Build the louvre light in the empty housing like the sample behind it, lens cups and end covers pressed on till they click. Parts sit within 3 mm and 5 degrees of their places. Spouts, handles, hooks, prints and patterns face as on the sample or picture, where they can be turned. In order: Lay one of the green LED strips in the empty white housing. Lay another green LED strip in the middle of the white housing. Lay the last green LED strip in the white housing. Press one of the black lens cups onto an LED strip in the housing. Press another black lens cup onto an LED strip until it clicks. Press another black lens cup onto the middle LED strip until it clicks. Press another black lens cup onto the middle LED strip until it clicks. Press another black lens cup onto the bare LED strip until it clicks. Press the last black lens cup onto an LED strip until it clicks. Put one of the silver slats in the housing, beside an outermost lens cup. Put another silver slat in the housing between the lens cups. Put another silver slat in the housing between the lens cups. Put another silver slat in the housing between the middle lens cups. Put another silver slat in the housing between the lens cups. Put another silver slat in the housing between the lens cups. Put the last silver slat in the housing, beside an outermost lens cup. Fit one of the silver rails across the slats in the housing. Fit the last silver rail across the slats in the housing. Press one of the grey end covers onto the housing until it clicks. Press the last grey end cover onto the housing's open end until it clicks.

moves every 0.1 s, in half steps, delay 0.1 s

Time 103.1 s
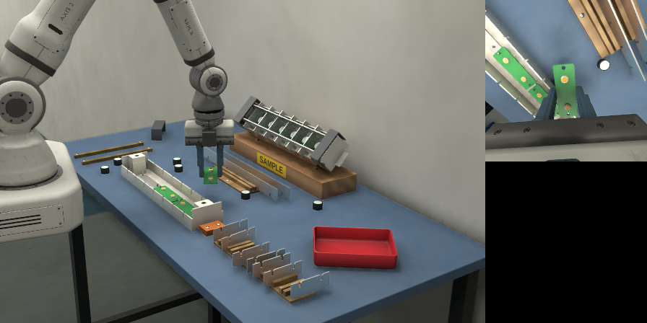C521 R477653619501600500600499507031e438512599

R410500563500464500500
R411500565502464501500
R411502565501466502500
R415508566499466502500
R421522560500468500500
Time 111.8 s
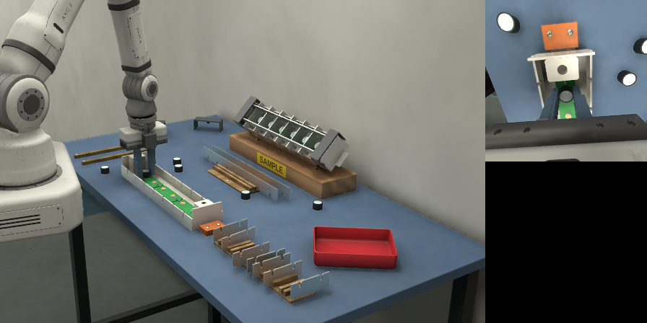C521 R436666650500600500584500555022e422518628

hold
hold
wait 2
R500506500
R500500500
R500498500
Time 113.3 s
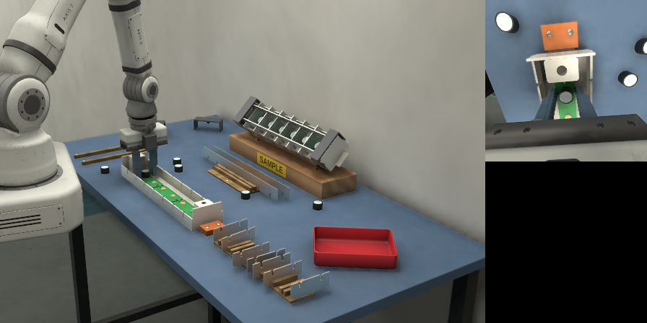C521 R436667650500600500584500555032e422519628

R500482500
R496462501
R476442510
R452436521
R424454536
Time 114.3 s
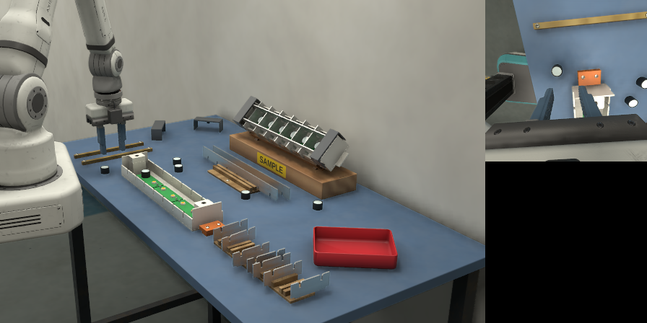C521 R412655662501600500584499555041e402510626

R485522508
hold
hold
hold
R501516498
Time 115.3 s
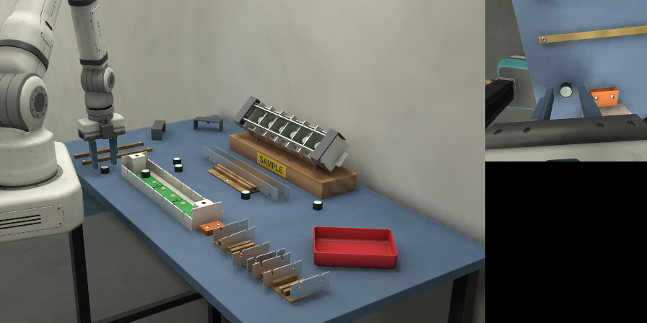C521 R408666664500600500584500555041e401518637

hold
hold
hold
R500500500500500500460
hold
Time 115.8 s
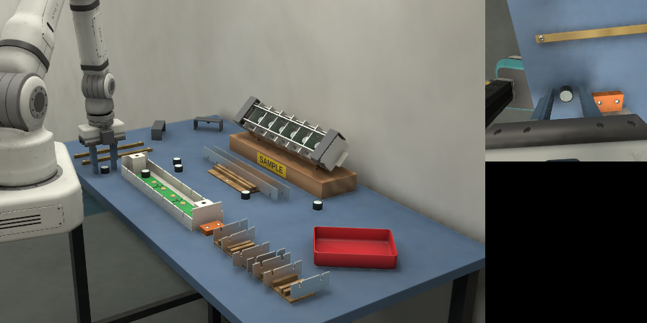C521 R408669664500600500584500555041e402520639

hold
hold
hold
hold
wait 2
R500482500
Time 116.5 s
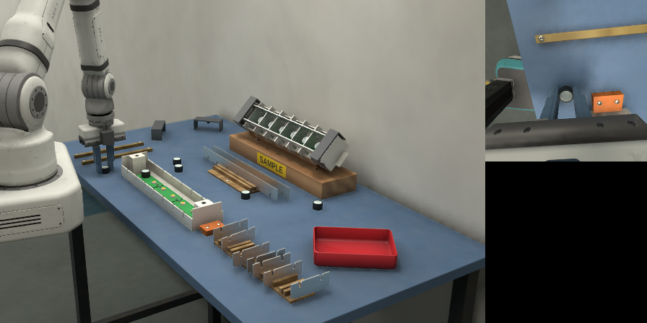C521 R408669664500600500584500555022e402520639

R501464498
R506442493
R519428487
R545438470
R571458452
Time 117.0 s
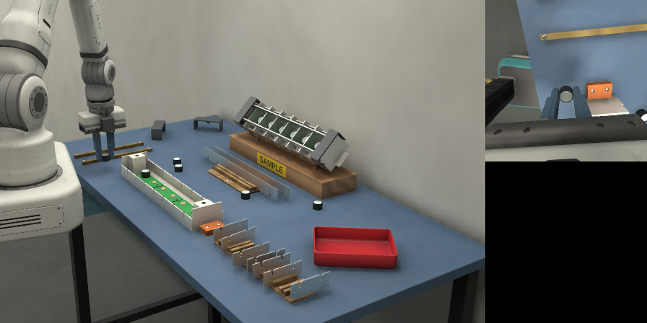C521 R409658663500600500584500555022e401512630

R586480444
R587492441
R587502441
R586510442
R578526448
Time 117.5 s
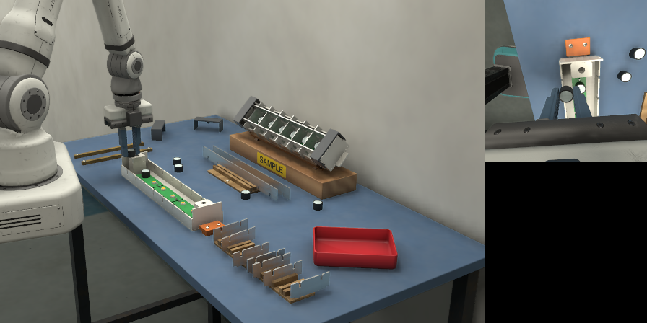C521 R430652649500600500584500555022e412508617

R563540456
R537544476
R516540490
R502524499
hold
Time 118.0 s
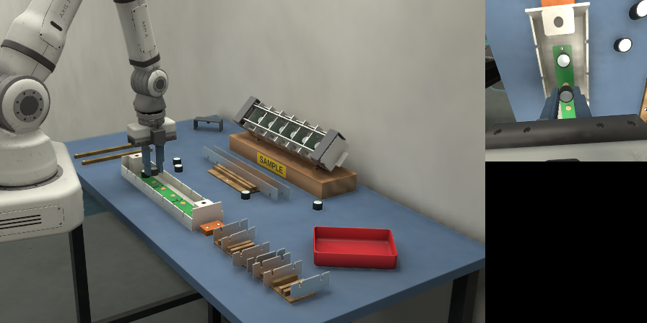C521 R443661640500600500584500555022e425513618

hold
hold
R499508502
R499516502
R499518502
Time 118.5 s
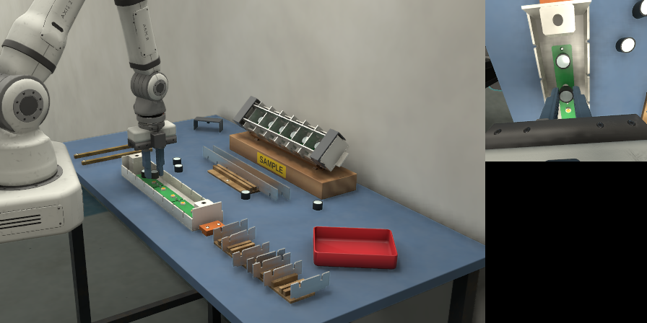C521 R443663640500600500584500555022e426515620

R500516500
R500514500
R500512500
R500514500
R500518500
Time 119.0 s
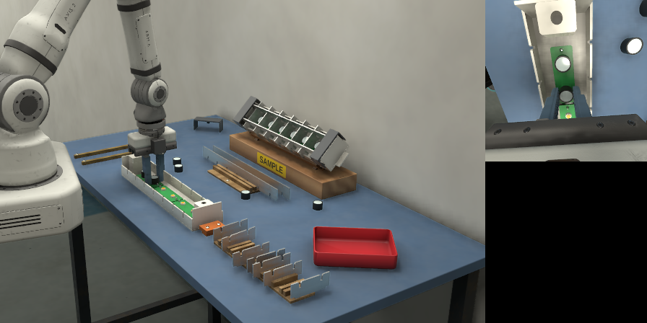C521 R443666640500600500584500555022e428517622

hold
hold
hold
R500506500
R500500500
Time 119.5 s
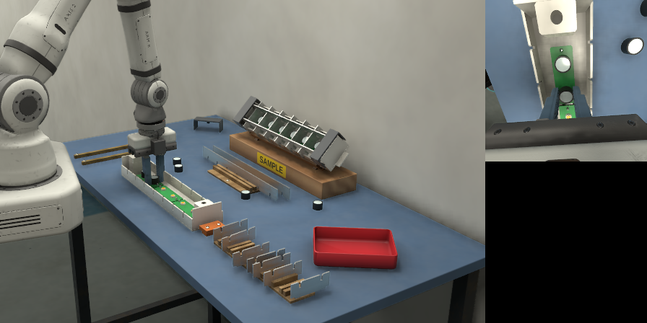C521 R443667640500600500584500555022e429518622

R500498500
hold
hold
hold
R500500500500500500511
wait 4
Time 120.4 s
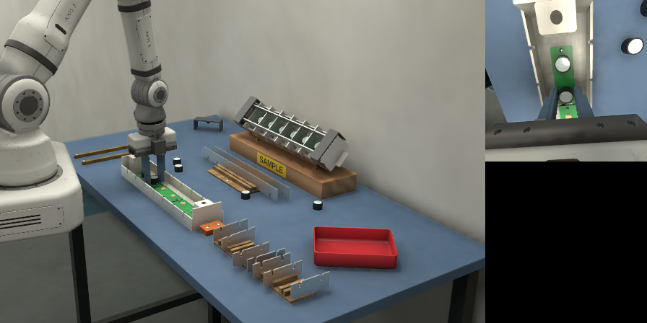C521 R443667640500600500584500555030e428518622

hold
R500498500
R500482500
R501464502
R504446520
R510440545
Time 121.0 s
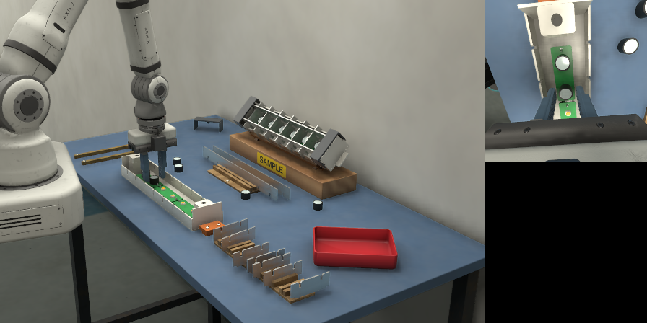C521 R443663640500600500584500555033e426515620

R517454574
R524474595500500500508
R526492606
R526500606
R524508599
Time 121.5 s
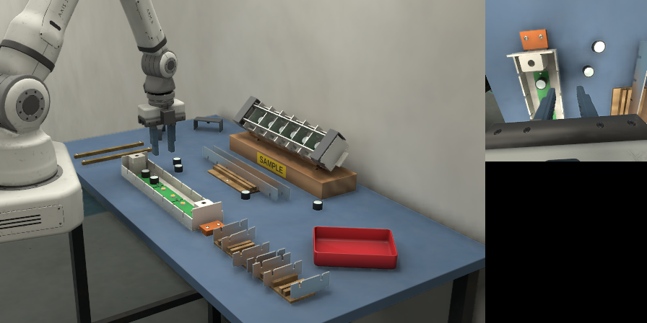C521 R448653660500600500584500555039e421514622

R523516590
R516526563
R508528536
R502518513
R501506504
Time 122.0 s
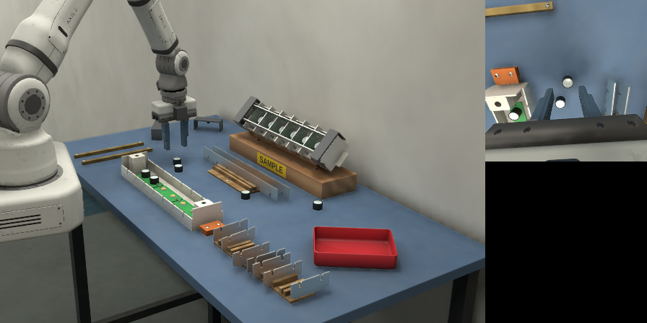C521 R453658680500600499584500555041e424524634

hold
hold
R501514498
R502528499
R502538501
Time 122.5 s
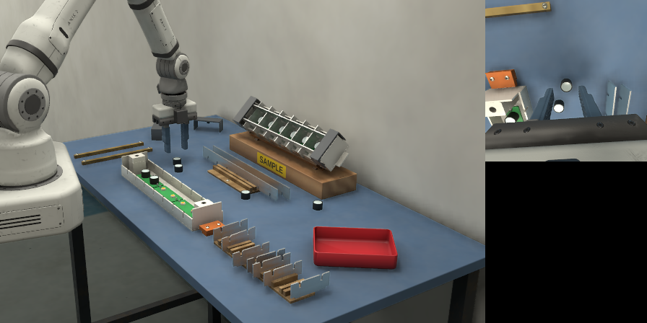C521 R453661680500600500584500555041e425525635

R500540500
R499532498
R501520498
R500508500
R500504500
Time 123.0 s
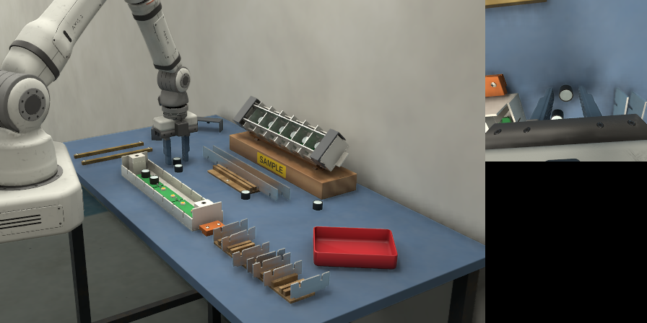C521 R454669680500600500584500555041e427531639

hold
R500500500500500500460
hold
hold
hold
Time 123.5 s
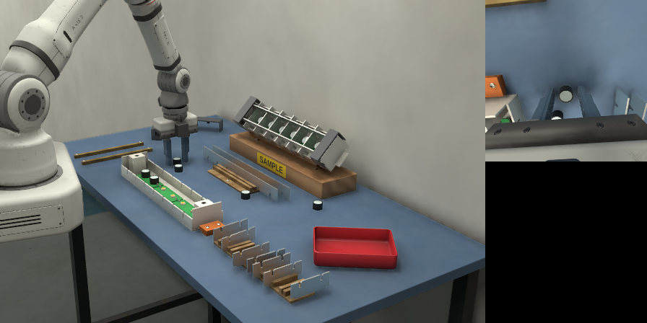C521 R454669680500600500584500555034e428531639

hold
hold
hold
hold
R501480498
R499458496
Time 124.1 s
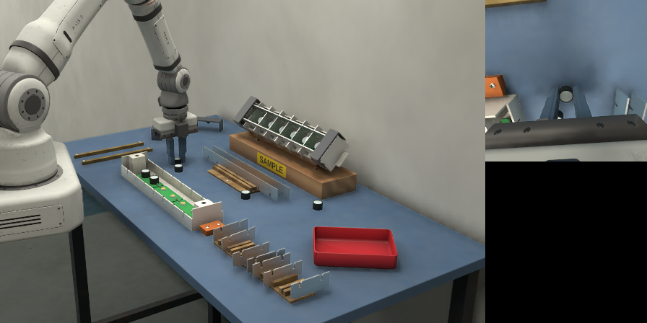C521 R454669680500600500584500555022e428531639

R499436477
R495426455
R495438425
R493460404
R493482391
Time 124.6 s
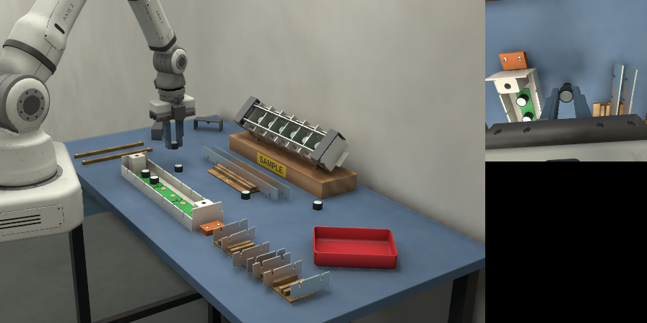C521 R453653668500600500584499555022e423518628

R492494387
R493502385
R494508389
R495522398
R495536413
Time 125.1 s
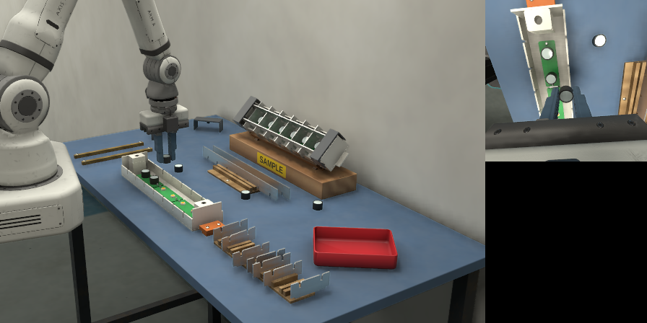C521 R451653639500600501584500555022e424510612

R498544445
R499542477
R499526496
R500510500
hold
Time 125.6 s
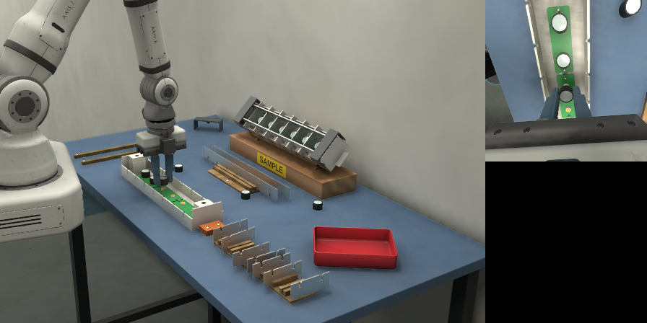C521 R450662629500600500584500555022e431513612

hold
R499508502
R499516504
R499518504
R499514502
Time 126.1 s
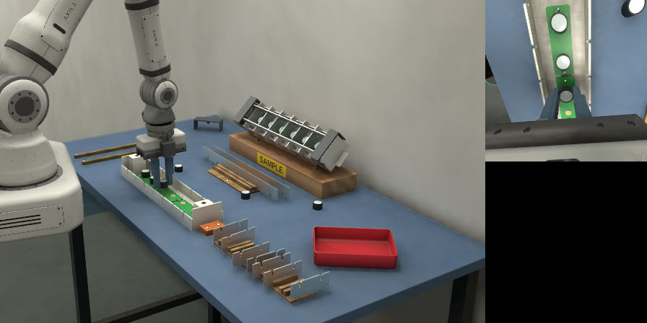C521 R450664630500600500584500555022e433515614

R501512498
R501512498
R500514500
R500518500
hold
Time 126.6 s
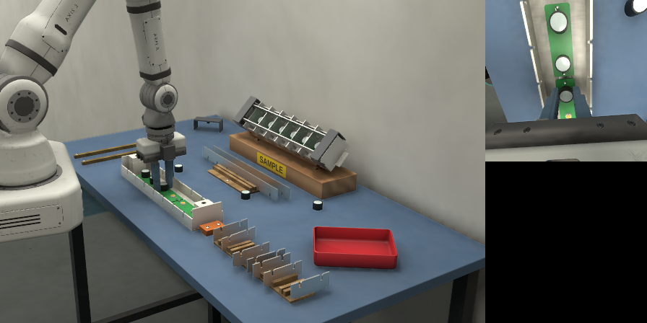C521 R450666630500600500584500555022e434517615

hold
hold
R500506500
R500500500
R500498500
hold
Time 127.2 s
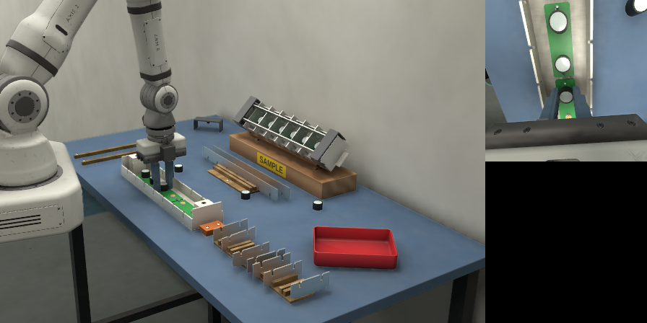C521 R450667630500600500584500555022e434517615

hold
hold
R500500500500500500511
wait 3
R500498500
R500484500
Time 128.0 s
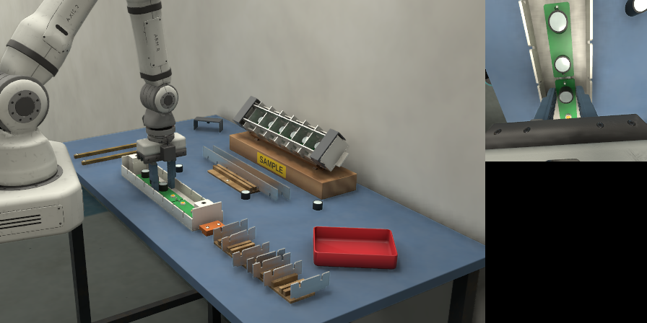C521 R450667630500600500584500555033e434517615

R499466502
R501448517
R505440539
R511452568
R513472589500500500508
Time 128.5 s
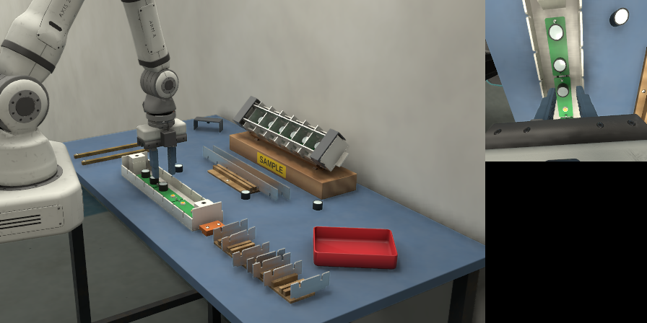C521 R451657634500600500584500555033e427511611

R515490603
R515500603
R513510596
R512518585
R509524561
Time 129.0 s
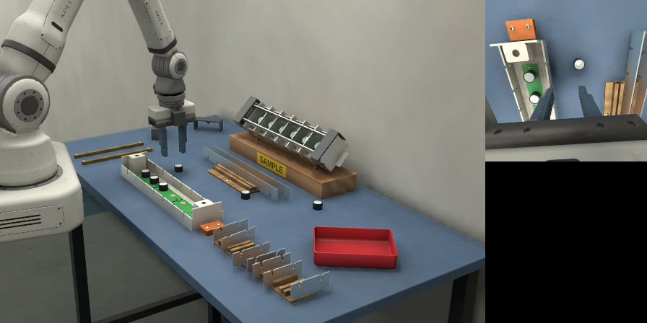C521 R454654659500600500584500555041e425515622

R507526533
R503518511
hold
hold
R498498499
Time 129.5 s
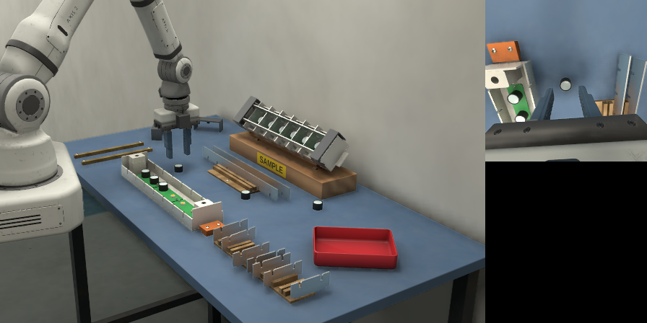C521 R456659667500600500584500555041e427521628

hold
hold
R500514500
R500528500
R501538498
